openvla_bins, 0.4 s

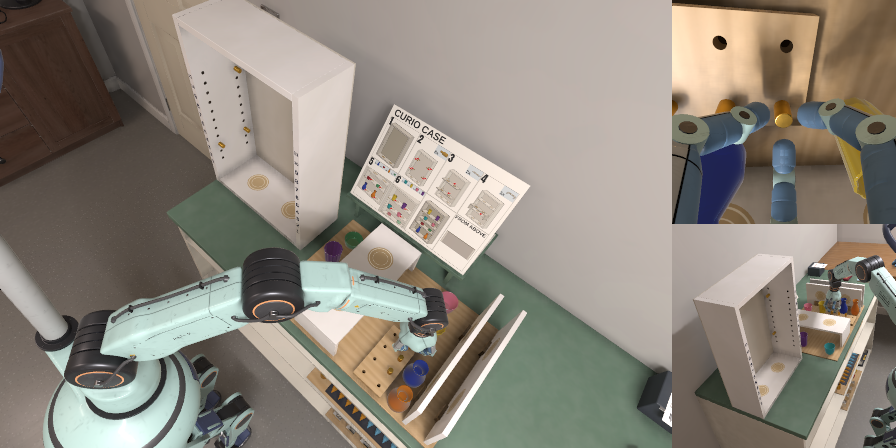R 202 316 1036, 3 54 84, 93 -33 18, 24, tips 0 -20 147, 18 10 146, -18 10 146. Base. Camera 1071, 7 -57 -82

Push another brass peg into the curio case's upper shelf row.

127 133 136 128 128 128 44 128 128 128 128 128 128 128 128 128 128 128 128
